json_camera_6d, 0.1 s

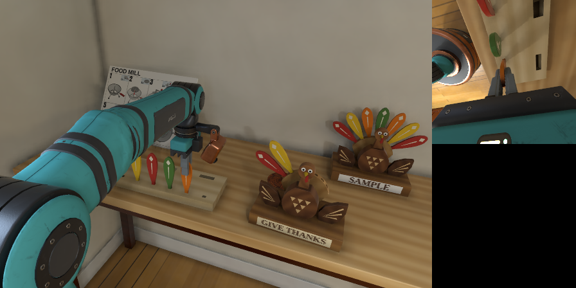R -88 77 890, -4 88 48, 32 -44 84, 7. Camera 606, 4 -88 -48
{"arm": {"position": [-0.088, 0.077, 0.890], "rotation": [-0.945, -0.191, 0.266, 0.325, -0.437, 0.839], "gripper": 0.007}}

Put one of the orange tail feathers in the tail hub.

{"arm": {"position": [-0.088, 0.076, 0.889], "rotation": [-0.945, -0.191, 0.266, 0.325, -0.438, 0.838], "gripper": 0.000}}
